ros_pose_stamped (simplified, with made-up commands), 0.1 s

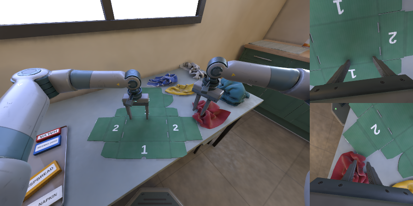R 543 -252 68, 0 0 -100, 72 70 0, 39. L 540 97 15, 0 0 -100, -1 100 0, 89. Base. Head 0 43. Camera 137 0 508, 73 0 -68, 0 -100 0
right_pose: {position: {x: 0.5425, y: -0.2520, z: 0.0677}, orientation: {x: 0.388, y: 0.922, z: -0.001, w: 0.001}}
right_gripper: {position: 0.0386}
left_pose: {position: {x: 0.5397, y: 0.0971, z: 0.0149}, orientation: {x: -0.004, y: 1.000, z: 0.000, w: 0.001}}
left_gripper: {position: 0.0890}
base: {forward: 0.0000, left: 0.0000, turn_left: 0.000}
head: {pan: 0.001, tilt: 0.749}

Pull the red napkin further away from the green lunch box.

right_pose: {position: {x: 0.5420, y: -0.2527, z: 0.0266}, orientation: {x: 0.388, y: 0.922, z: 0.000, w: 0.001}}
right_gripper: {position: 0.0573}
left_pose: {position: {x: 0.5395, y: 0.0966, z: 0.0083}, orientation: {x: -0.003, y: 1.000, z: 0.000, w: 0.001}}
left_gripper: {position: 0.0896}
